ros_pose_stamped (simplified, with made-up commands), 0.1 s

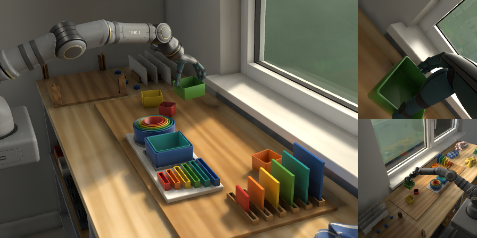R 718 81 121, 2 0 -100, 100 8 2, 81, tips 13 -11 103, 18 83 105, 3 83 105. Base. Camera 114 -1362 651, 33 86 -39, 93 -38 -4
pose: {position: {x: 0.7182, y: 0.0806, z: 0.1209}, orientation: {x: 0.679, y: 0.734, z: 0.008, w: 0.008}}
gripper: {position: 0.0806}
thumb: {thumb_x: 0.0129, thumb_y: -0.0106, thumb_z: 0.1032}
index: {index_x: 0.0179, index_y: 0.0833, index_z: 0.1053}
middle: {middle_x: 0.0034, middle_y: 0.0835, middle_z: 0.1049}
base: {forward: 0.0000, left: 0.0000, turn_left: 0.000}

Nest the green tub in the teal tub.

pose: {position: {x: 0.6904, y: 0.0359, z: 0.1450}, orientation: {x: 0.686, y: 0.728, z: 0.008, w: 0.008}}
gripper: {position: 0.0664}
thumb: {thumb_x: 0.0128, thumb_y: 0.0062, thumb_z: 0.1068}
index: {index_x: 0.0178, index_y: 0.0747, index_z: 0.1067}
middle: {middle_x: 0.0034, middle_y: 0.0767, middle_z: 0.1050}
base: {forward: 0.0000, left: 0.0001, turn_left: 0.000}
